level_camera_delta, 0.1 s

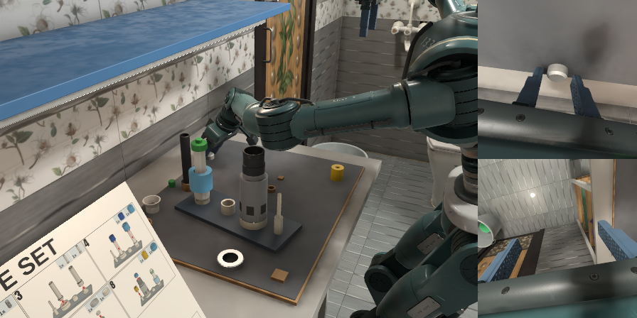R 372 236 1282, 0 100 0, -45 0 -89, 110. L -93 548 1114, -43 85 31, -58 0 -82, 41. Base. Camera 1427, -1 46 89, 100 1 0

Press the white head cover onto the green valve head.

L501502500 B500500500
